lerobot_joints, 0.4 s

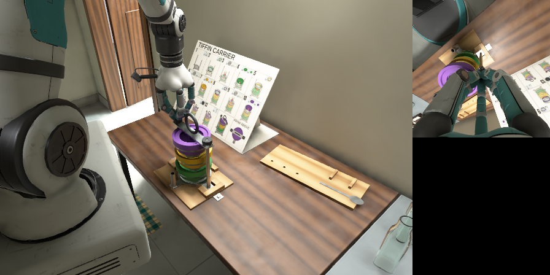R joints -46 21 118 0 40 33, 375 332 957, 1 0 -100, 97 24 1, 7, tips 0 -12 147, 11 -4 147, 7 9 147, -7 10 147, -11 -3 147. Torso joints 708. Base. Camera 132 -368 1384, 35 74 -57, 89 -45 -3
{"j1.pos": -46.5, "j2.pos": 20.9, "j3.pos": 118.5, "j4.pos": -0.2, "j5.pos": 40.3, "j6.pos": 33.1, "grip.pos": 5, "thumb_x.pos": 0.0, "thumb_y.pos": -11.6, "thumb_z.pos": 147.1, "index_x.pos": 10.9, "index_y.pos": -4.0, "index_z.pos": 147.1, "middle_x.pos": 7.0, "middle_y.pos": 8.9, "middle_z.pos": 147.1, "ring_x.pos": -6.8, "ring_y.pos": 10.1, "ring_z.pos": 147.2, "little_x.pos": -11.3, "little_y.pos": -3.2, "little_z.pos": 147.1, "t1.pos": 708.0, "forward.pos": 0.0, "left.pos": 0.0, "turn_left.pos": 0.0}

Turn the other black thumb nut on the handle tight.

{"j1.pos": -46.5, "j2.pos": 20.3, "j3.pos": 118.3, "j4.pos": -0.2, "j5.pos": 41.3, "j6.pos": 33.6, "grip.pos": 20, "thumb_x.pos": 0.0, "thumb_y.pos": -24.3, "thumb_z.pos": 146.9, "index_x.pos": 23.1, "index_y.pos": -7.4, "index_z.pos": 147.0, "middle_x.pos": 14.2, "middle_y.pos": 19.9, "middle_z.pos": 147.0, "ring_x.pos": -14.1, "ring_y.pos": 19.4, "ring_z.pos": 147.0, "little_x.pos": -23.2, "little_y.pos": -7.9, "little_z.pos": 146.9, "t1.pos": 708.0, "forward.pos": 0.0, "left.pos": 0.0, "turn_left.pos": 0.0}
